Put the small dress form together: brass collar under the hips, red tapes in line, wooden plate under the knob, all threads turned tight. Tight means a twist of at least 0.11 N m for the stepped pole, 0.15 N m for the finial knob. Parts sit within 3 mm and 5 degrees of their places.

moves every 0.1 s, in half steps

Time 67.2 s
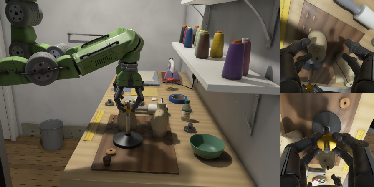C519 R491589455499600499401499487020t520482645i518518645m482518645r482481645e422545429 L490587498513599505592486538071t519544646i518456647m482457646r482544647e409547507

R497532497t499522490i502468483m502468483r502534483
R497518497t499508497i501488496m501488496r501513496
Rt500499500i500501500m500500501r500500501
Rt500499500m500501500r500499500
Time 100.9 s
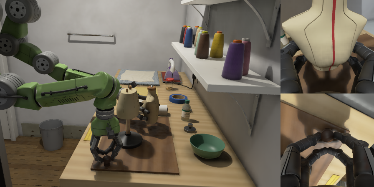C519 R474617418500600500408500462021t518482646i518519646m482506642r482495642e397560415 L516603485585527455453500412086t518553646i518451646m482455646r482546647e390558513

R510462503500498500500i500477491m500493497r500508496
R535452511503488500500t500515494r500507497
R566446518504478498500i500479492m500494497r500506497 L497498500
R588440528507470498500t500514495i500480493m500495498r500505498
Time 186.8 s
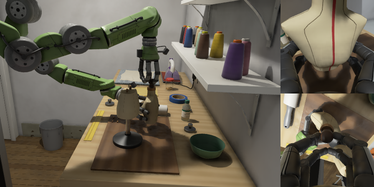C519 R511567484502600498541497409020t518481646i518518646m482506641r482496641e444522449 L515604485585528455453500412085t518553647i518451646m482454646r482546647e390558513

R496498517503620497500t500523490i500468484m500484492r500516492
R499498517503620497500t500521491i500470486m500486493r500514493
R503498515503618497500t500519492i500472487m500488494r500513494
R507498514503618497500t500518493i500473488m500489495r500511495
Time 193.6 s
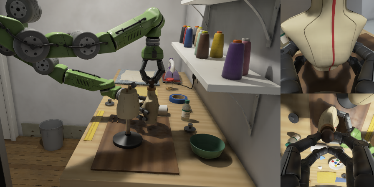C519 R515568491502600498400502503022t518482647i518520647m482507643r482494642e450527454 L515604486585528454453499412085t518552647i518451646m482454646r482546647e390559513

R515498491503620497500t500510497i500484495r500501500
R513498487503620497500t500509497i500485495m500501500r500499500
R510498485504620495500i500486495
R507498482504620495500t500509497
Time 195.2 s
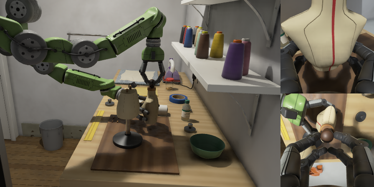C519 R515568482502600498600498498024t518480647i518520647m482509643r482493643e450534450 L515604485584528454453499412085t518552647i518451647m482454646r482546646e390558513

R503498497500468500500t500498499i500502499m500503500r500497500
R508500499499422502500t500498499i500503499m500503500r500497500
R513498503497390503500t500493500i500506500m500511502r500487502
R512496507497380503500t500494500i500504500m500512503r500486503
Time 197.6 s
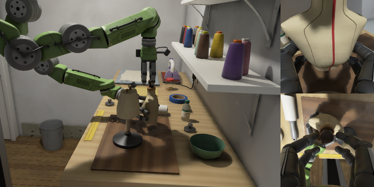C519 R510568486502600498506498400036t518474647i518526647m482525647r482474646e443521449 L515604486585528454453499412085t518552647i518451646m482454646r482546646e390559513

R504498483497396503500t500506500i500495500m500494500r500505500e505500494 Li499553485m499553483r499450482
R503496487499426502500t500512500i500489500m500489500r500511500e508508499 Li499553485m499553483r499450482e506492499
R501500493499460502500i500488500m500489500r500511500 Li499553485m499553483r499450482
R500496497500484500500t500506497i500492497m500492497r500508497 Li499553485m499553483r499450482
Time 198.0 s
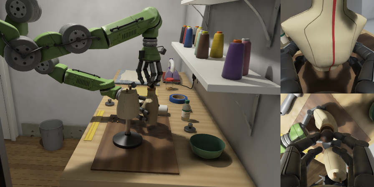C519 R511568483502600498566497425024t518481648i518520647m482519647r482481647e444521448 L515604485585528454453499412085t518553647i518451647m482454646r482546646e390558513

Rt500515492i500478489m500481490r500519490 Li499553485m499553483r499450482
Rt500524487i500467481m500472483r500528483 Li499553485m499553483r499450482
Rt500525487i500467481m500476485 Li499553485m499553483r499450482
R494498501501526498500t500530484i500461476m500475484r500525484 Li499552485m499553483r499450482
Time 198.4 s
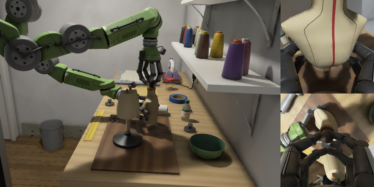C519 R511568483502600498568497427020t518482646i518518645m482505640r482495640e444521448 L515604486585528455453500412085t518552647i518451647m482454646r482546646e390558513

R491498508501572498500t500530483i500459475m500474483r500526483 Li499552485m499553483r499450482
R490498512503604497500t500533481i500456472m500471481r500529481 Li499553485m499553483r499450482
R493498515503616497500t500533482 Li499553485m499553483r499450482
R496498517503618497500 Li499553485m499553483r499450482
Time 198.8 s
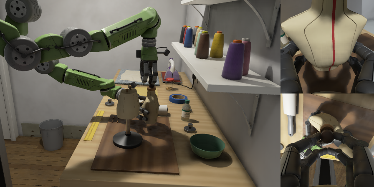C519 R510568486502600498510498401020t518483646i518518645m482505641r482495640e444525450 L515604486585528455453500412085t518552647i518451647m482454646r482546646e390558513

R499498517503618497500 Li499552485m499553483r499450482
R503498515503618497500 Li499553485m499553483r499450482
R507498514503618497500 Li499553485m499553483r499450482
R510496510503618497500 Li499553485m499553483r499450482
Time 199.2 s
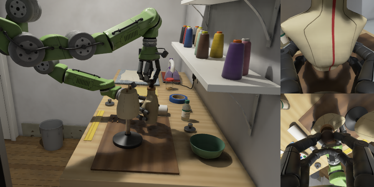C519 R512568489502600498430500428020t518483645i518519645m482505641r482495641e447528453 L515604486585528454453499412085t518552647i518451647m482454646r482546646e390558513

R512496507503618497500 Li499553485m499553483r499450482
R513498503503618497500 Li499553485m499553483r499450482
R516498500503618497500 Li499553485m499553483r499450482
R515496494503618497500 Li499553485m499553483r499450482
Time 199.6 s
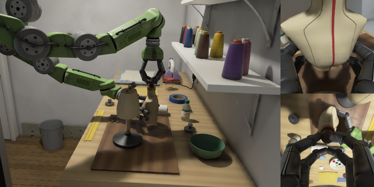C519 R515569491502600498400502506020t518483645i518519646m482505641r482495641e450529454 L515604486584528454453499412085t518552647i518451647m482454646r482546646e390558513

R515496491503618497500 Li499553484m499553483r499450482
R512496489503618497500 Li499553485m499553483r499450482
R509496486503618497500 Li499553484m499553483r499450482
R507496482503618497500 Li499553484m499553483r499450482
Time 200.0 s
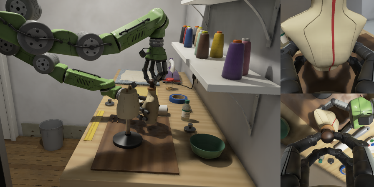C519 R518568489502600498439503579020t519483645i518519646m482505641r482495641e453528454 L515604486584528454453498412085t518552647i518451647m482454646r482546646e390558513

R504496480503618497500 Li499553484m499553483r499450482
R499496479503620497500 Li499553484m499553483r499450482
R497496479503618497500 Li499553484m499553483r498450482
R492496481503612497500 Li499553484m499553483r498450482
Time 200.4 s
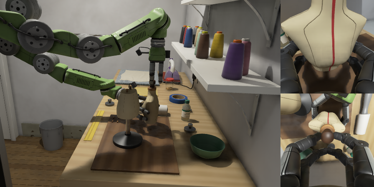C519 R519568485502600498521502598020t519483646i518519646m482505641r482495641e453531452 L515604486584528454453498412085t518552647i518451647m482454646r482546646e390558513

R490496481503602497500 Li499553484m499553483r498450482
R487496484501592498500 Li499553484m499553483r498450482
R487496487501582498500 Li499553485m499553483r498450482
R488496490501572498500 Li499553485m499553483r498450482
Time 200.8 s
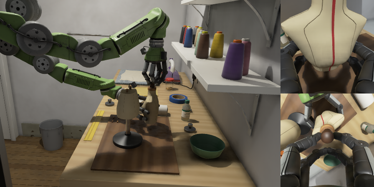C519 R518568483502600498573500568020t518483646i518519646m482505641r482495641e452534451 L515604485584528454453499412085t518552647i518451647m482454646r482546646e390557513

R489498491501562498500 Li499553484m499553483r498450482
R491496492501544498500 Li498553484m499553482r498450482
R492496494500522500500 Li498553484m499553482r498450482
Li498553484m499553482r498450482
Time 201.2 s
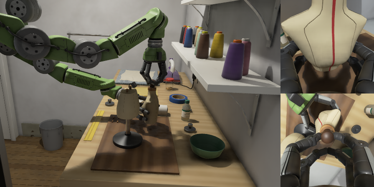C519 R516568482502600498594499535020t518483646i518519646m482505641r482495641e451534450 L515604485584529454452499412085t518552647i518451647m482454646r482546646e391557513

R495496496500502500500 Li498552484m499552483r498450482
Li498552484m499552483r498450482
Li498552484m499553483r498450482
Rt501517493i500475489m500484492r500516492 Li498552484m499553483r498450482
Rt499500500i500499500m500499500r500501500 Li498552484m499553483r498450482
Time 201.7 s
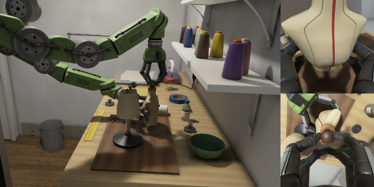C519 R516568482502600498594499535020t518483646i518519646m482505641r482495641e451534450 L515604485584529454452499412085t518552647i518451647m482454646r482546646e390558513

Rt500499500i500501500m500501500r500499500 Li498552484m498553483r498450482
Rt500499500i500501500 Li498552484m498553483r498450482
Rt501499499i500501499m500501499r500499499 Li498552484m498552483r498450482
Ri500502500m500502500r500498500 Li498552484m498552483r498450482
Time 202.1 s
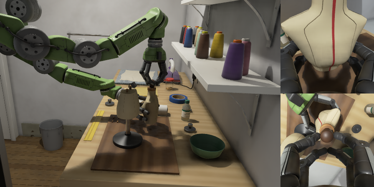C519 R516568482502600498594499535026t518479646i518521646m482507642r482493641e451534450 L515604486584528454453499412085t518552647i518452646m482454646r482546646e390558513

Rt500492500i500509501m500514503r500486503 Li498552484m498553483r498450482
Rt500490500i500507501m500517504r500483504 Li498552484m498553483r498450482
Rm500516504r500485504 Li498552484m498553483r498450482
Rt501499500m500510502r500490502 Li498552485m498553483r498450482
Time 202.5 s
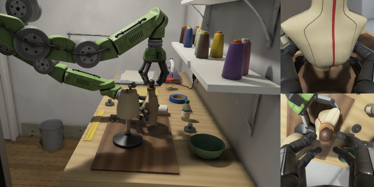C519 R517568482502600498594499534041t518471646i518527647m482520645r482479645e451534450 L515604486585528454453499412085t518552647i518452646m482454646r482546646e390558513

Ri500501500 Li498552485m498553483r498450482
Rm500503501r500497501 Li498552484m498553483r498450482
R497488497 Li498552484m498553483r498450482
R497472497 Li498552484m498553483r498450482
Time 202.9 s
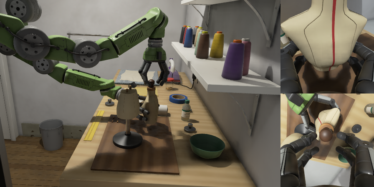C519 R517568482502600498594499534041t519471646i518528647m482528647r482472647e451533450 L515604486585528454453499412085t518552647i518452646m482454646r482546646e390558513

R500464484499494494500 Li498552484m498553483r498450482
R505470463499482486500 Li498552484m498553483r498450482
R505486437498466480500 Li498552484m498553483r498450482
R501498418497452479500 Li498552484m498553483r498450482
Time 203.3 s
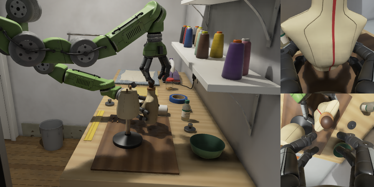C519 R518562475511599498588491546041t519471646i518528647m482528647r482472647e449534446 L515604486585528454453499412085t518552647i518452646m482454646r482546646e390558513

R492508403492444481500 Li498552484m498553483r498450482
R480514398491440485500 Li498552484m498553483r498450482
R469518396490438490500 L497486497i498552484m498553483r498450482
R463520397489438491500 L497468500i498552484m498553483r498450482
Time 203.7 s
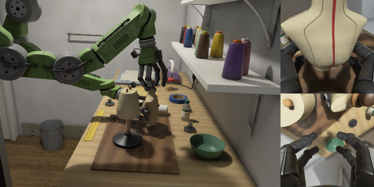C519 R515565455523597501560485579041t519471646i518528647m482528647r482472647e439546434 L515603485585528454453499412085t518552647i518452646m482454646r482546646e390558513

R459522399487438494500 L497440497500502500500i498552484m498553483r498450482
R456522399484438494500e473518470 L495414493500504500500i498552484m498553483r498450482e489470501
R456520399484440494500e480520473 L493392489500504500500i498552484m498553483r498450482e482476500
R455520401485440493500 L490384487500504500500i498552484m498553483r498450482e478482498
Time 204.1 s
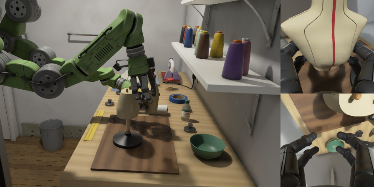C519 R507569434527596503518492598041t519471646i518528647m482528647r482472647e428554422 L515587484584528453451499413085t518552647i518452646m482454646r482546646e387552513

R459518414487448494500 L485380480i498552484m498553483r498450482e478486498
R467514434488460498500 L479380472500500500500i498552484m498553483r498450482e477492497
R479508459493476499500 L468390461500498500500i498552485m498553483r498450482e473498496
L458404444498496499500i498552485m498553483r498450482e470506496
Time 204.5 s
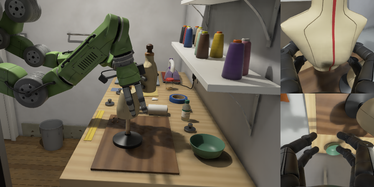C519 R500572419530595504488499599041t519471646i518528647m482528647r482472647e420558416 L510563478583528453451500413085t518552647i518452646m482454646r482546646e381550512

L447418433i498552484m498553483r498450482
R499498502 L437436422500500500500i498552484m498553483r498450482
L431458420502502501500i498552484m498553483r498450482
L432486428503504503500i498552484m498553483r498450482
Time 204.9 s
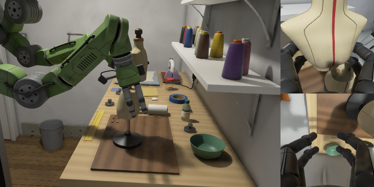C519 R500572419529596504488499599041t519471646i518528647m482528647r482472647e420558416 L498550463584529454452500412084t518552647i518452646m482454646r482546646e373551512

L446506446i498552485m498553483r498450482
Re473458501 L469522469500502503500i498552485m498553483r498450482e503558500
L487524487i498552484m498553483r498450482e511568496
L497512497t501462495i498552484m498553483r498450482
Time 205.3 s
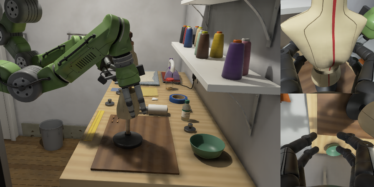C519 R500572419529596504488500599041t519471646i518528647m482528647r482472647e417553415 L491553455583530453451500413084t518552647i518452646m482454646r482546646e371559513

Li498552484m498553483r498450482
Li498552484m498553483r498450482
Li498552485m498553483r498450482
L497500500i498552485m498553483r498450482
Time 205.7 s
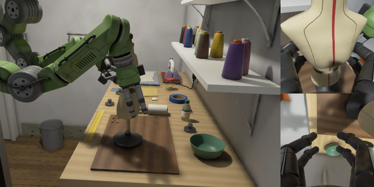C519 R500572419529596504488499599041t519471646i518528647m482528647r482472647e417553415 L491554455583531453451500413085t519552647i518452646m482455646r482546646e371559513

L499504502502500501500i498552485m498553483r498450482
L499506502i498552485m498553483r498450482
L499508502i498552485m498553483r498450482
L497508500i498552485m498553483r498450482
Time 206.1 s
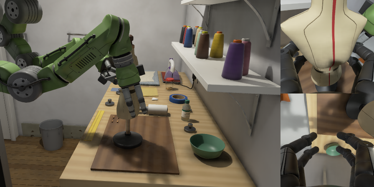C519 R500572419529596504488499599041t519471646i518528647m482528647r482472647e417553415 L491556455583532453451500413085t519552647i518452646m482455646r482546646e371559513

L497508500i498552485m498553483r498450482
L497508500i498552485m498553483r498450482
L497508500i498552485m498553483r498450482
L497508500i498552485m498553483r498450482
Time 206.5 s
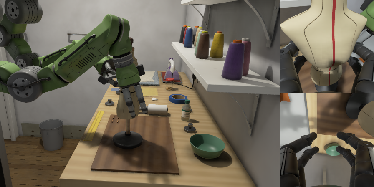C519 R500572419529596504488499599041t519471646i518528647m482528647r482472647e417553415 L491557455583531453451500413085t519552647i518452646m482455646r482546646e371560513

L497508500i498552485m498553483r498450482
L497506500i498552484m498553483r498450482
Li498552484m498553483r498450482
Li498551485m498553483r498450483
Li498552485m498553483r498450483
Li498552485m498553483r498450483
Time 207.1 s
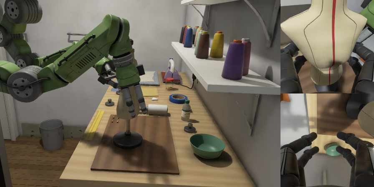C519 R500572419529596504488499599041t519471646i518528647m482528647r482472647e417553415 L491559455583531453451500413085t519552647i518452646m482455646r482546646e371560513

R494498492 Lt500480500i499528497m499529496r499472495
R486498476 Lt499500500i500500501m500500501r500500501
R477500455 Lt500501500i500499500m500499500r500501500
R467500439 Lt500501500i500499500m500499500r500501500
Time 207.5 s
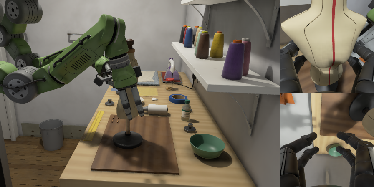C519 R498572414529595504488499599041t519471646i518528647m482528647r482472647e415554414 L491559455583531453451500413089t518555646i518449647m482452646r482548647e371560513

R465498435 Lt501501500i500499500m500499500r500501500
R472498446 Lt500502500i500499500m500499500r500502500
R481500466 Lt500506500i500493500m500490500r500510500
R490500487 L499500502t500510500i500486499m500485500r500514500
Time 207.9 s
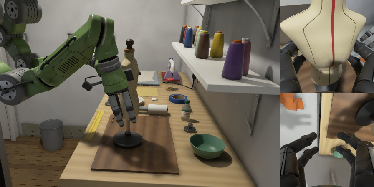C519 R492572403529595504488499599041t519471646i518528647m482528647r482472647e410554411 L491559455583531453451500413099t519560646i518444647m482446646r482555647e371560513

L488496508t500513500i500483499m500482500r500517500
R499498502e487474503 L469488519t500507500i500490500m500488500e489500504
L447478529
L427472538e440502523
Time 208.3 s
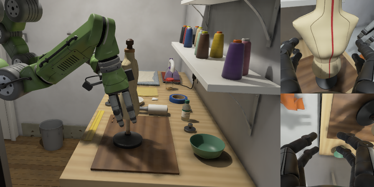C519 R492572403529596504488499599041t519471646i518528647m482528647r482472647e408551411 L484556460583532453451500413121t519569647i518431647m482431646r482569646e366561515

L418472544
L419468545
L427470541
L441476534
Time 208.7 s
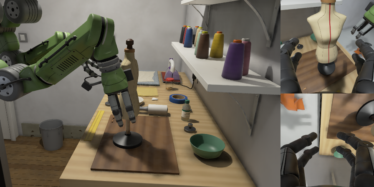C519 R492572403529596504488499599041t519471646i518528647m482528647r482472647e408551411 L469551468583531453451500413121t519569646i518431647m482431646r482569646e349558521

L459484521
L481492510
hold
hold
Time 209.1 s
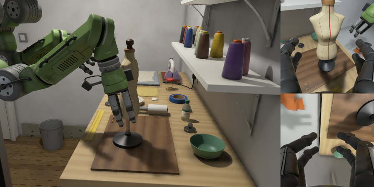C519 R492572403529596504488499599041t519471646i518528647m482528647r482472647e408551411 L464549471583531453451500413121t519569646i518431647m482431646r482569646e344558522

L498498499
hold
hold
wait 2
R499500502 L499500502
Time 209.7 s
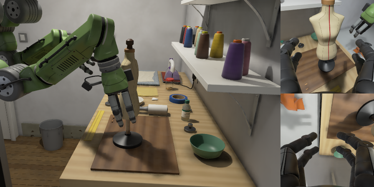C519 R492572403529596504488500599041t519471646i518528647m482528647r482472647e408551411 L464549470583531453451500413121t519569646i518431647m482431646r482569646e345558522

hold
R499498502
hold
hold
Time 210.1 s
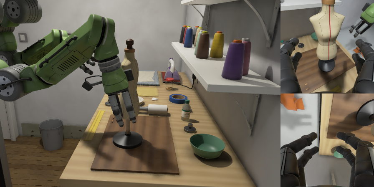C519 R492572403529596504488500599041t519471646i518528647m482528647r482472647e408551411 L464549471583531453451500413121t519569646i518431647m482431646r482569646e345558522

hold
hold
hold
hold
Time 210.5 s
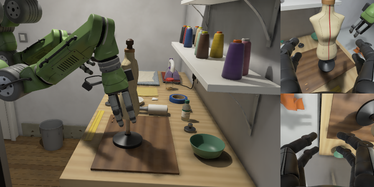C519 R492572403529596504488500599041t519471646i518528647m482528647r482472647e408551411 L464549471583531453451500413121t519569646i518431647m482431646r482569646e345558522

done
